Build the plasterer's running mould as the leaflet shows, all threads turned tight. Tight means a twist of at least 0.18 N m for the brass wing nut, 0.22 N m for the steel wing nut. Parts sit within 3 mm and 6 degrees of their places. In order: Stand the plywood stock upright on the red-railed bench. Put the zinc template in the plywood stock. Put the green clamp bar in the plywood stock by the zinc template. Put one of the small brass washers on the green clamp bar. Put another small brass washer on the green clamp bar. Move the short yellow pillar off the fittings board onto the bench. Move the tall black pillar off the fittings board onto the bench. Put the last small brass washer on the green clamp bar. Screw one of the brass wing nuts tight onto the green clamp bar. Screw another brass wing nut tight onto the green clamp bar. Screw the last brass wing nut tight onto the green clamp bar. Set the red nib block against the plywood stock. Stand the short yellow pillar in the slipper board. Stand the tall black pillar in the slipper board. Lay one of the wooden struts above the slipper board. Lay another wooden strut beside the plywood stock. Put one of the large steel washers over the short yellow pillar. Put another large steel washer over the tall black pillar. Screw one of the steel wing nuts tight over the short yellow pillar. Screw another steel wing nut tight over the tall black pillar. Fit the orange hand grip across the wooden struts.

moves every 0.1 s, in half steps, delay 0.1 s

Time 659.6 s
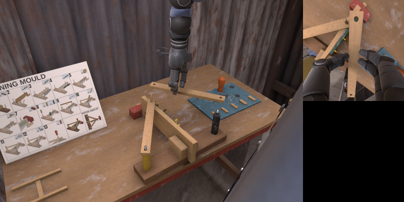C536 R522646467499600500535501594025t500476676i515524678m485524678e618510455

hold
hold
hold
R492498484501500497500
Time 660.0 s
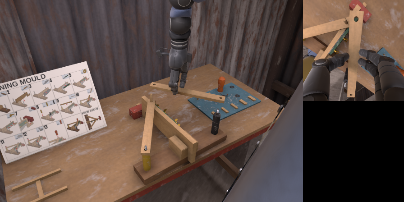C536 R522646467499600500536500593025t500476676i515524678m485524678e619510455

R484498467501498496500
R480496460501498496500
R483496462501500496500
R492500475
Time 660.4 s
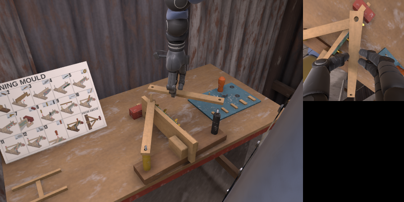C536 R519646462502600501535499594025t500476676i515524678m485524678e613509456

R498506494
R502508499
R499510498
R499508498
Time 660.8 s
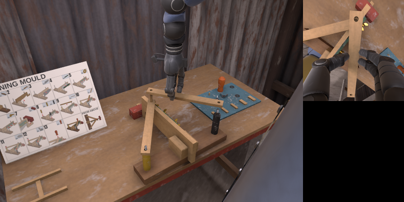C536 R519648460502600500535499594025t500476676i515524678m485524678e612511456

R499506498
R499502498
R498500501
R497498499
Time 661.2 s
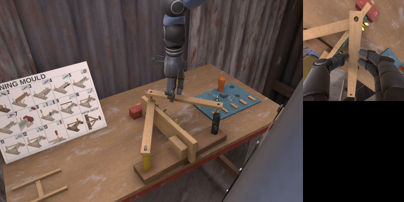C536 R519650460502600500535499594025t500476676i515524678m485524678e611512456

R497498492
R499500492
R502500493
R503500497
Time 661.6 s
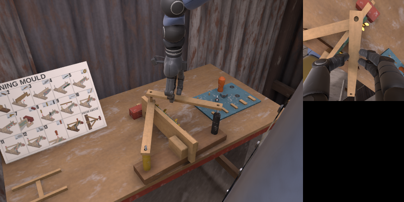C536 R519650460502600500535499594025t500476676i515524678m485524678e611512456

R504498499
R502498499
R497498499
R497498497
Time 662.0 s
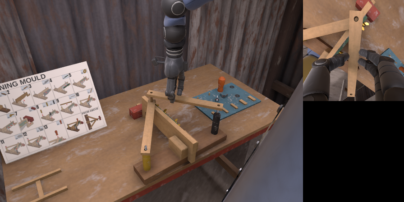C536 R519651460502600500535499594025t500476676i515524678m485524678e612512456

hold
hold
R499504496
R499510496
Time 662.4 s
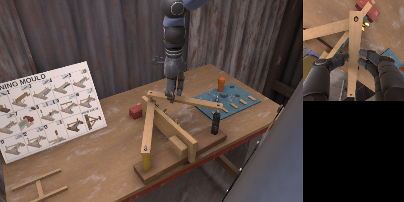C536 R519651460502600500535499594025t500476676i515524678m485524678e611512457

R501512496e494508502
R499512496500502500500e494506502
R499512496
R501512497500498500500
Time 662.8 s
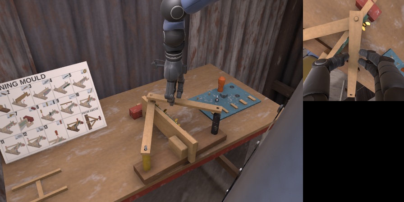C536 R519655460502600500536499593025t500476676i515524678m485524678e610514457

R502512499500496500500
R500512500
R499512498
R499510496
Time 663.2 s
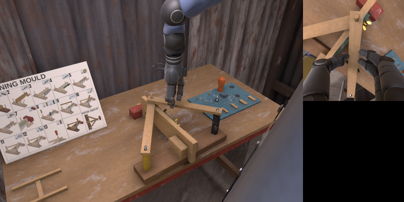C536 R519659460502600500534499594025t500476676i515524678m485524678e609516457

R499506496
hold
hold
R501498496500502500500t500513496i500489497m500489497
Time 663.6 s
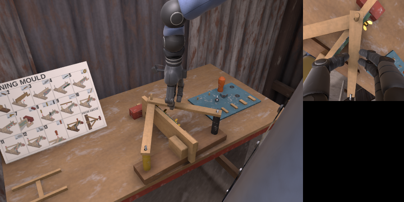C536 R519659460502600500534499594025t500476676i515524678m485524678e609516458

Rt500500499i500499500m500499500
Rt500499500i500501500m500501500
R499498498t500498500i500503500m500503500
Rt500497500i500504500m500504500
Rt500493500i500507500m500507500
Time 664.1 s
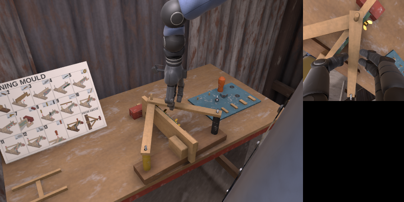C536 R519659460502600500535499594031t500473676i515527678m485527678e609516458

Rt500493500i500505500m500505500
hold
hold
hold
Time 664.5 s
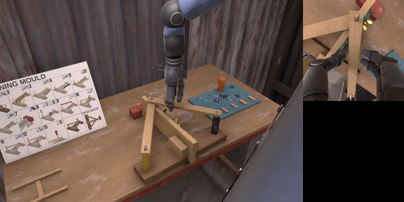C536 R519659460502600500535499594044t500466676i515532678m485532678e609516458

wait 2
R499480496
R499464496
R499460496
R501468496
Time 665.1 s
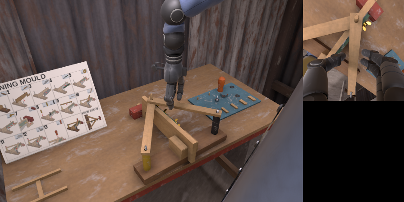C536 R519655460502600500535499594044t500466676i515532678m485532678e611514457

R499488498
R499508498
R499512498
hold
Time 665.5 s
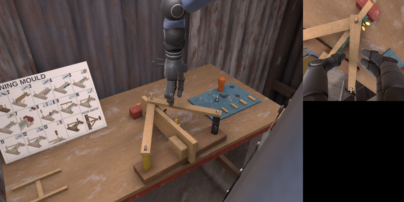C536 R519654460502600500535499594044t500466676i515532678m485532678e611514457

hold
hold
R501496496
hold
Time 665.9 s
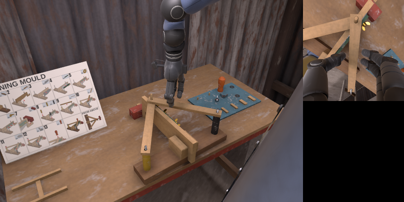C536 R519654460502600500535499594044t500466676i515532678m485532678e611514457

R501496496
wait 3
Rt500497501i500503501m500503501
Rt500484505i500517504m500517504
Rt500462505i500537504m500537504
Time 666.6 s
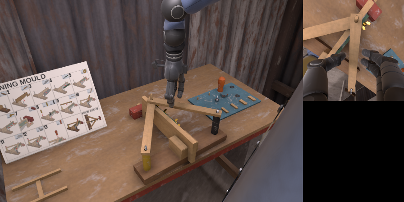C536 R519654460502600500535499594054t500461678i515537680m485537680e611514457

Rt500451500i500544501m500544501
Rt500461496i500540496m500540496
Rt500480495i500524495m500524495
Rt500490496m500512496
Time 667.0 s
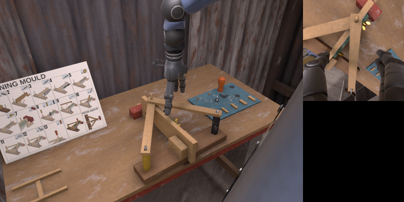C536 R519654460502600500535499594152t500411678i515588679m485588679e611514457

hold
Rt500497499
R503488501500506500500t500509500i500492500m500492500
R505472509502520499500t500513500i500488500m500488500
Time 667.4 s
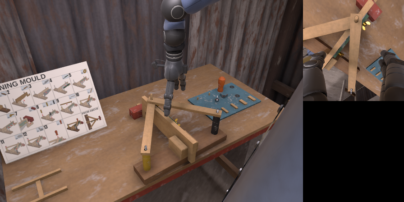C536 R519653461502600500538499592149t500413677i515584679m485585679e611514457

R511454519502538499500t500512500i500489500m500489500e523484494
R516440528502554499500t500509499i500490499m500489499e531478491
R520432533500566500500t500507500i500489500m500489500
R521430535502574499500t500506500i500489500m500489500
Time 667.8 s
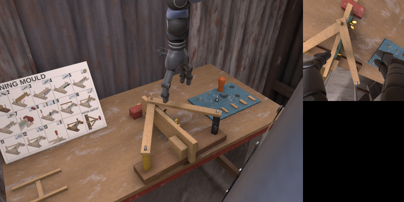C536 R523640467502600500574499568122t500426677i515570678m485570678e618509455

R523434536502578499500t500506500i500488500m500488500
R520438533502576499500t500507500i500489500m500488500e531488491
R522442533502576499500t500508500i500489500m500488500e525488492
R519444531502576499500t500508500i500488500m500488500e523490492
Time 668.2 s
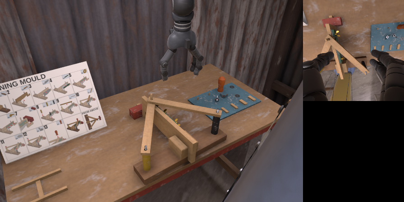C536 R528627475502600500599498516099t500434677i515556678m485556678e626506453

R522446533502578499500t500509500i500488499m500488499
R526450531500578500500t500509500i500488494m500488493
R524452532500578500500t500509500i500488488m500488488e516478490
R524454532502578499500t500509500i500487484m500488484e509466489
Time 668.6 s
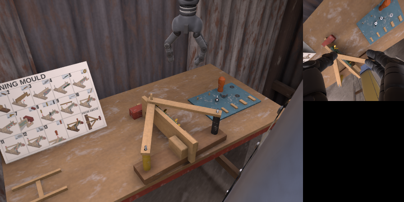C536 R533617483501600499591499459071t500445677i515539669m485539669e631504451

R523454530502578499500t500509498i500489488m500489489e514482491
R528458531502576499500t500512491i500490494m500490494e514492493
R528460533501576497500t500512486i500491498m500490498e509478490
R529462534502578499500t500512485i500494499m500494499e509478490
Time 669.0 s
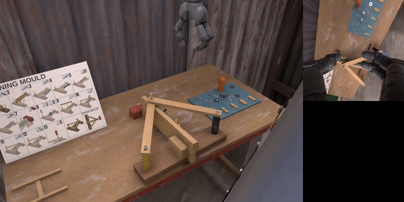C536 R540609491501600500553499415043t500461666i515527660m485526660e635498448

R530464532502578499500t500510490i500494499m500495499e513492494
R533468533500576500500t500508496i500496500m500496500e513500495
R533470535500576500500t500506499e507482491
R536472536502578499500t500505500e507482491
